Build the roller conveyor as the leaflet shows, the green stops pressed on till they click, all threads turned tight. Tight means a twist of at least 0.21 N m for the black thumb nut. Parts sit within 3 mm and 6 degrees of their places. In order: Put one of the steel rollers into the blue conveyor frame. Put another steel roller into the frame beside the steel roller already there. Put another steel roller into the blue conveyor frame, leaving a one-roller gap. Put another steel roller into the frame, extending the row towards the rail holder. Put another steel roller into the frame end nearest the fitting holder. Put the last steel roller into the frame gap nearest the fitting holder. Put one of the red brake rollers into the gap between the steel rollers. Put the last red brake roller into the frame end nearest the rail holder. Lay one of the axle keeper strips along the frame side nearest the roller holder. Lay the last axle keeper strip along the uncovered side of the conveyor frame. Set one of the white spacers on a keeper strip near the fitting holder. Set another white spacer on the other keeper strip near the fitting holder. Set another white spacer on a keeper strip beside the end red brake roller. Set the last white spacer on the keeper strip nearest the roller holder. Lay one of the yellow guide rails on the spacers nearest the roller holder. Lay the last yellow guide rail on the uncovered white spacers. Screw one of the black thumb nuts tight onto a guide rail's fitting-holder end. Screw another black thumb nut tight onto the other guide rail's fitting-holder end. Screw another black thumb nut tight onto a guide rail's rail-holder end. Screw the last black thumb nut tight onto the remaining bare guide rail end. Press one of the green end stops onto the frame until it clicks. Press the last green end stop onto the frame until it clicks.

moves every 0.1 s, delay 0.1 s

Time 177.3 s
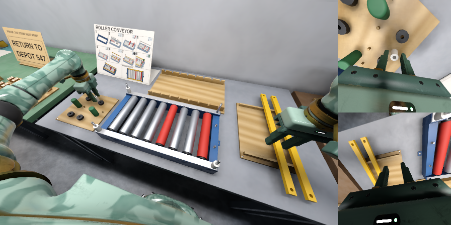C552 R582581282500600500405499530033e628510230 L398614365500600500496500600033e385560294 E517552

L500500499500500500467
hold
hold
hold
L500496500
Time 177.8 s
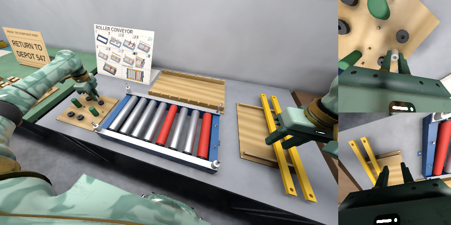C552 R582581282500600500405499530033e628510230 L398614365500600500496500600019e385560294 E517552

L500489500
L501478499
L503465499500499500500
L505455499500497500500
L507450498499497500500
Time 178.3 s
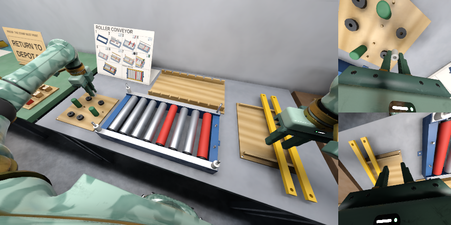C552 R582581282500600500405499530033e628510230 L400600365500600500494500600019e384555294 E517552

L514449496499497500500
L524455495500497500500
L536466492500497500500
L546481490499497500500
L552492489499497500500
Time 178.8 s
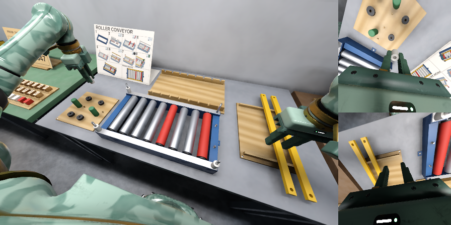C552 R582581282500600500405500530033e628510230 L412580362499600500489500599019e385548298 E517552

L554498489500497499500
L555500488500497499500
L555500488500497499500e520502518
L554500488499497499500e523502519
L554500488499497499500e525500519
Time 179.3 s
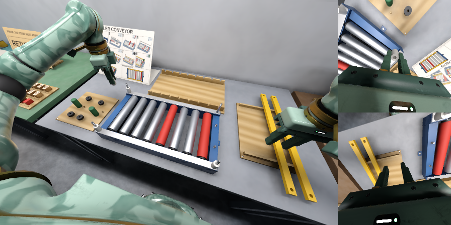C552 R582581282500600500405500530033e628510230 L444579355500600500482500598019e395547307 E517552

L553499489500497500500e527498519
L553500488500497500500e530498519
L554500488500498499500e532498518
L554499489500498499500e535498517
L552499489500497499500e537498516
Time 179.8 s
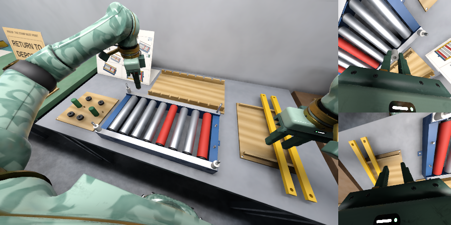C552 R582581282500600500405500530033e628510230 L474579349499600499477501597019e413545318 E517552

L552500489500497500500e539497514
L553500489501497500500e542497512
L553499488501497499500e543497509
L553499488500497499500e545497507
L553499489500497499500e547497504
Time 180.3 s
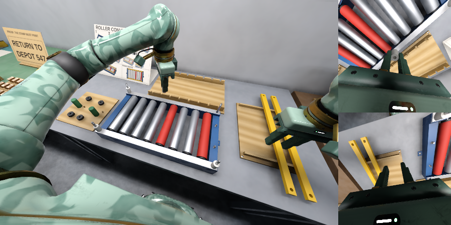C552 R582581283500600500405500530033e628510230 L503579343499600499471501596019e436543324 E517552

L553500489501498499500e548497501
L553499489501498499500e548497497
L553500488500497499500e550498494
L553500489500497499500e551497490
L553499489501497499500e551497486
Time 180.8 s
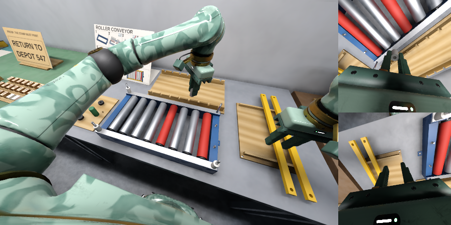C552 R582581282500600500405500530033e628510230 L532579337499600499466501594019e464541321 E517552

L553499489501497499500
L550500490501498499500
L545500491501498499500
L533503493
L517508497
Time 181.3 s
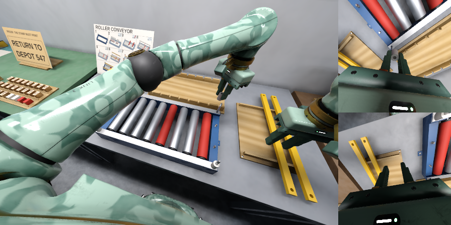C552 R581581282500600500405500530033e628510230 L555579331499600499462500593019e486538311 E517552

L506508499
hold
L500500500
hold
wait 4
L499501500
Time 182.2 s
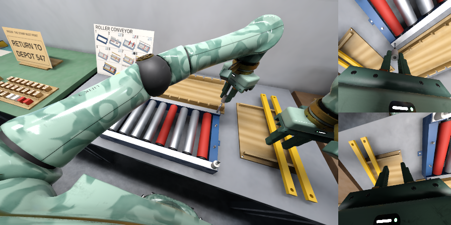C552 R581581282500600500405499530033e628510230 L558582331500600500462500593019e491539307 E517552

L499503500
L499505500
L500505500
L500505500
L500505499
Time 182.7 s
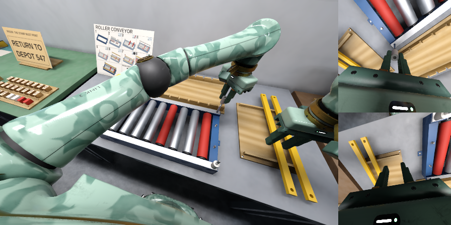C552 R581581282500600500405499530033e628510230 L558584331499600500462500593019e491540307 E517552

L499505499
L499505500
L500506500
L500506499
L500504499
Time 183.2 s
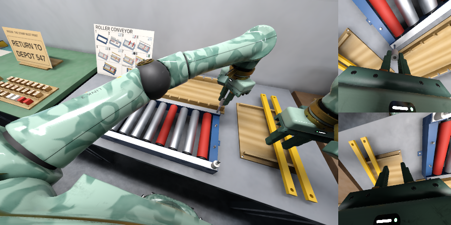C552 R581581282500600500405499530033e628510230 L558587331500600500463500593019e491542307 E517552

hold
hold
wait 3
L499499499
hold
hold
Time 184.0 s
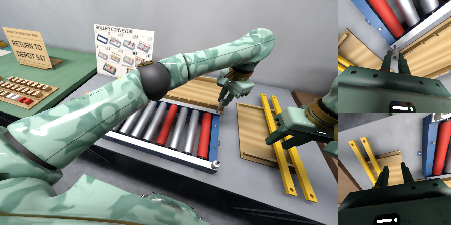C552 R581581282500600500405499530033e628510230 L558588331500600500462500593019e491542307 E517552

L500504498
L500510498
L500517498
L500520498
L500519498
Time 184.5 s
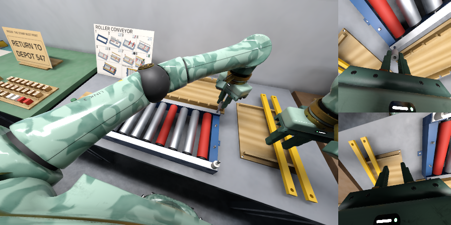C552 R581581282500600500405499530033e628510230 L558593331499600500462500593019e490546307 E517552

L500516498
L500511498
L500506498500500500514
hold
hold
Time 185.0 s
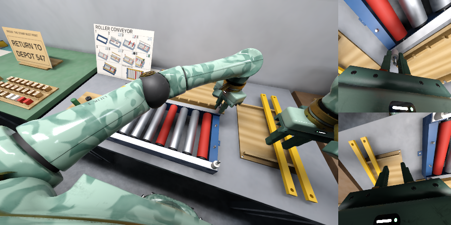C552 R581581282500600500405499530033e628510230 L558600331499600500462500593033e490549307 E517552

L499500500
hold
hold
hold
R504503497500500500507 L499493500
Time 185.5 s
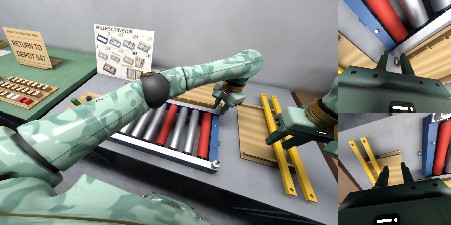C552 R581581282500600500405499530033e628510230 L558600331499600500462500593033e490549307 E517552

R510507495 L499485500
R518513491e511521484 L500472500
R527519486e513529476 L496463500500499500500
R535525483e514535466 L478469500500496500500
R539528482499500499500e511537465 L456481501499493500500
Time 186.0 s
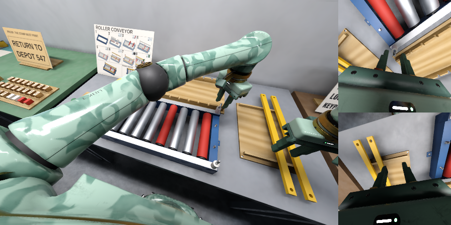C552 R593590277499600501405499530040e634522219 L554586332500600501460499592033e485543311 E517552

R533525484e507527469 L442492503499491500500
R526521487 L437497503499490500500
R515516492 L437499501499490501500
R507512496 L438500501499490501500
R502507499 L437500502499490501500e439499506
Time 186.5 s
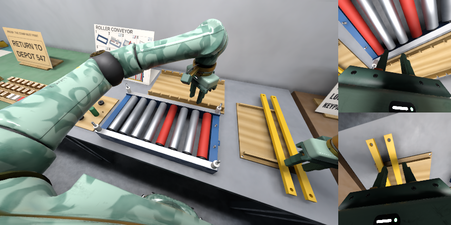C552 R605601271500600500405500530040e636532208 L522584333501600501444500583033e451543324 E517552

L436499502498490501500e440500501
L438499502498490501500e441499496
L438499502499490501500e442498491
L438499502499491501500
L437499502499491501500
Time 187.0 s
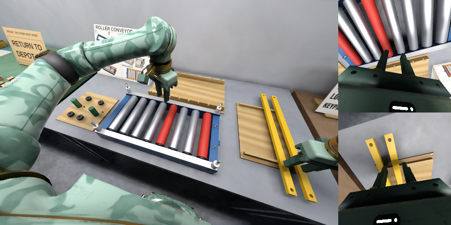C552 R605602271500600500405500530040e636532208 L489583335501600500430500571033e419542320 E517552

L438499502499490501500
L439499502499490501500
L439499502499490501500
L438499502500490501500
L438499502500490500500
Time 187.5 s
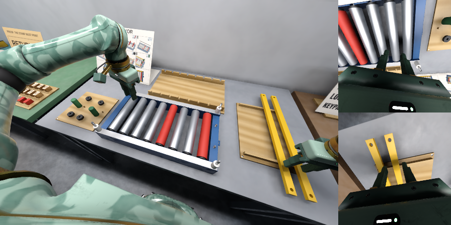C552 R605602271500600500405500530040e636532208 L455582336501600500418500557033e391540305 E517552

L438499502499490500500
L438499502499490501500
L439499502500490501500
L439499502500490501500
L439498502500490501500
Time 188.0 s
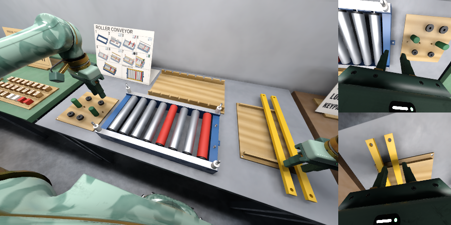C552 R605602271500600500405500530040e636532208 L422582338501600500409501541033e374538284 E517552

L446499502500492501500
L455499502500493500500
L469499502500495500500
L482499501500497501500
L491500500
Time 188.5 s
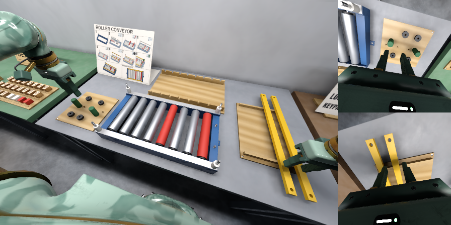C552 R605602271500600500405500530040e636532208 L401581339501600500405501530033e370536275 E517552

hold
hold
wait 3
L501499500
hold
hold
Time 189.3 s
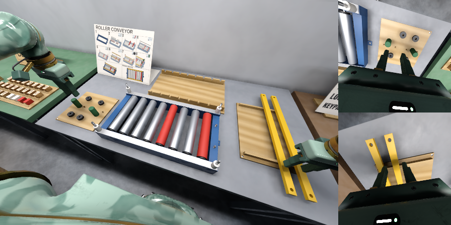C552 R605602271500600500405500530040e636532208 L400581339500600500405500530033e370536274 E517552

L500500500
hold
R500500500
R501501505
R503502512
R506505523
R509507532
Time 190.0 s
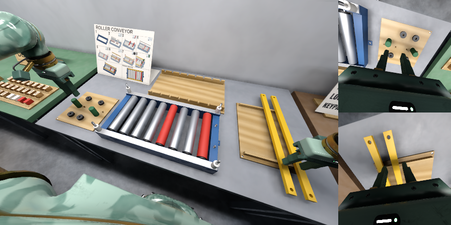C552 R606602275500600499405500530040e636531214 L400582339500600500405500530033e370536274 E517552

R511509538501500500500
R512510540
R511510535
R508511527
R505513517
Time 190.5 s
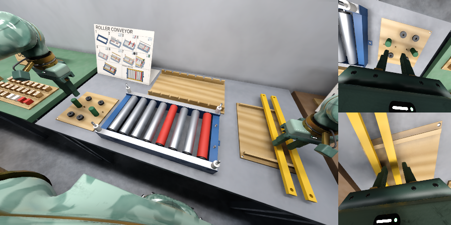C552 R612607293500600499405500531040e633530229 L400582339500600500405500530033e370536274 E517552

R503514509
R502513503
R500511500
R500506499
R500501500
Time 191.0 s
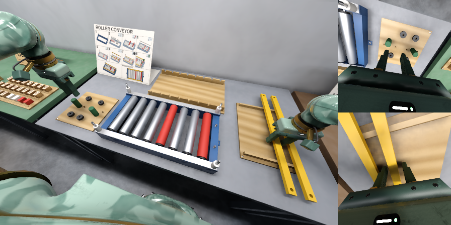C552 R614615298500600500405500531040e632533234 L400582339500600500405500530033e370536274 E517552

hold
hold
hold
R500500499500500500460
hold
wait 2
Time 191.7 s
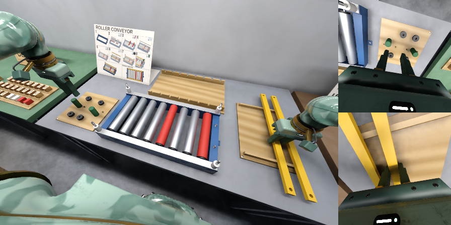C552 R614615298500600500405500531022e632533234 L400582339500600500405500530033e370536274 E517552

R500496500
R500491500
R499482500500497500500
R496473499500492500500
R493464499500488500500
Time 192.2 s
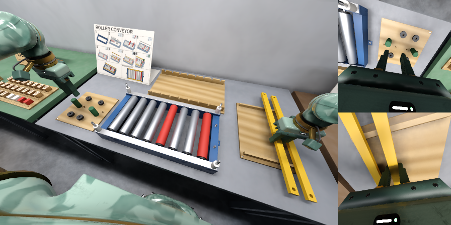C552 R614611298500600500404500529022e632532233 L400582339500600500405500530033e370536274 E517552

R492457498500485500500
R490456499500483500500e499480495
R486460501500482500500
R480467505500483500500
R474475510500483500500
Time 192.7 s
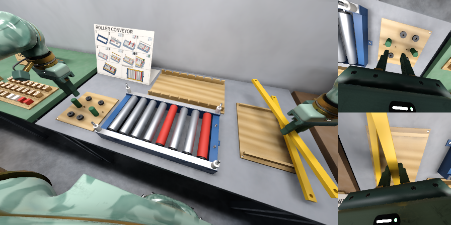C552 R607588298500600500400500497021e631522232 L400581339500600500405500530033e370536274 E517552

R467485514499482500500
R461492518500482500500
R458497520500483500500
R457499520500483500500
R457500520500483500500
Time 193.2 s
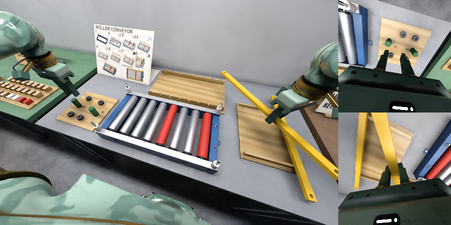C552 R588582307501600499407500464021e623518249 L400581339500600500405500530033e370536274 E517552

R456500520501483500500
R456499520501483500500
R457499520500482501500
R457499520500482501500
R457499520501483500500
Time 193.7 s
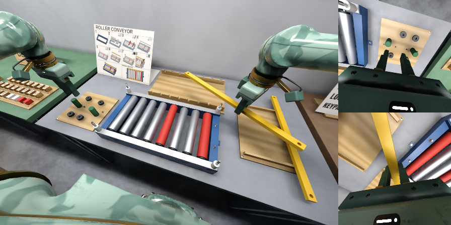C552 R564582319501600498424500435021e608518267 L400581339500600500405500530033e370536274 E517552

R457499520501483500500
R456500520501483500500
R457500520501483500500
R458499520500483500500
R461499519500484501500
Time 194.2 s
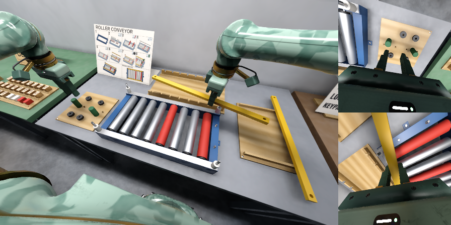C552 R543582329503600499447500415021e591521278 L400581339500600500405500530033e370536274 E517552

R466500517501487501500
R469500516501491500500
R470500516501495500500
R472500516501497500500
R476501514501497500500
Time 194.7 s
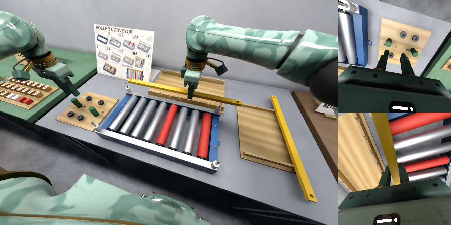C552 R522583339503600498467499406021e566526287 L400581339500600500405500530033e370536274 E517552

R483504510
R492507505
R499506502
R501503501501500501500
R501500500
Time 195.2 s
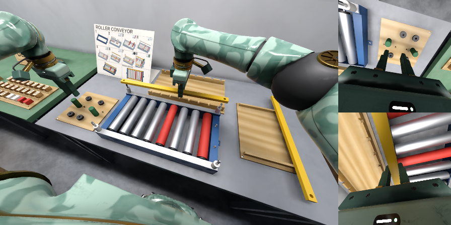C552 R516585343503600499469500405021e560529287 L400581339500600500405500530033e370536274 E517552

hold
hold
hold
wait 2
R501500502
R501500504
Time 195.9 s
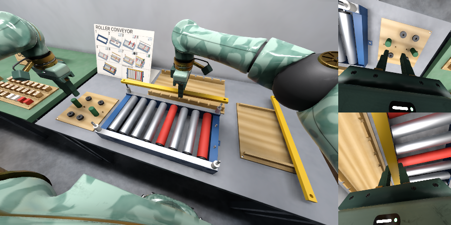C552 R516586343502600499469500405021e560529287 L400581339500600500405500530033e370536274 E517552

R501501503
R501502502
R501503501
R500504500
R500505500
